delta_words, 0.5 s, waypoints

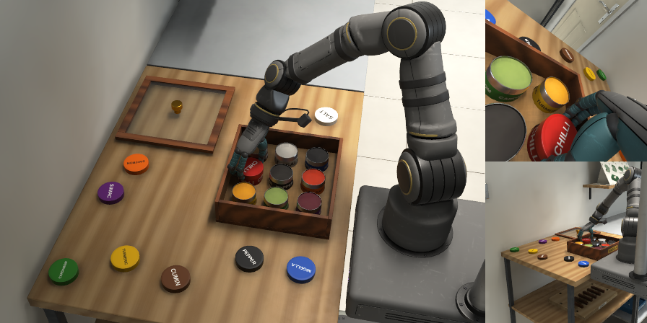R 10 1013 966, -1 100 0, -73 0 -68, 49, tips 13 7 104, 19 69 105, 3 68 105. Base. Camera 1887, 0 72 70, 100 1 0

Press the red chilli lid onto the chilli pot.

R up 6 away 1 tipaway 0 open 7t500496500i500503500m500504500 B500500500
